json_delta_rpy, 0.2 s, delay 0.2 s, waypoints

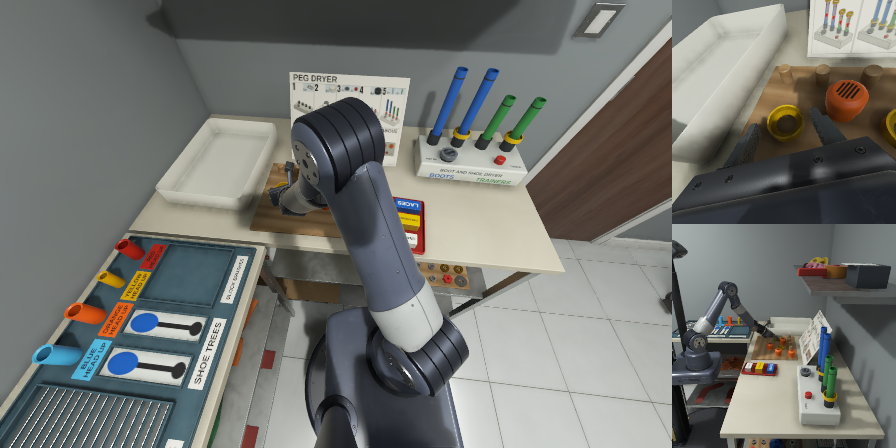R 569 335 43, 76 32 -56, 39 -92 0, 72. Base. Head 0 56. Camera 12 155 643, 56 0 -83, 0 -100 0

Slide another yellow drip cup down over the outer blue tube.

{"arm": {"position": {"x": 13.9, "y": 5.2, "z": -17.7}, "rotation": {"roll": -0.1, "pitch": 0.0, "yaw": -0.1}}, "base": {"forward": 0.0, "left": -0.4, "turn_left": 0.0}}
